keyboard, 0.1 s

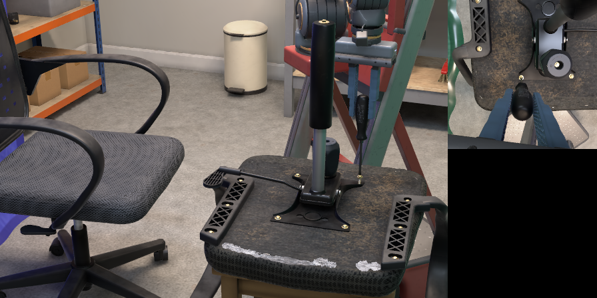R 307 627 1601, 0 100 -1, -90 1 44, 33. Camera 1443, -1 41 91, 100 2 0

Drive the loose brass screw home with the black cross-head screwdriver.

> e12 x10
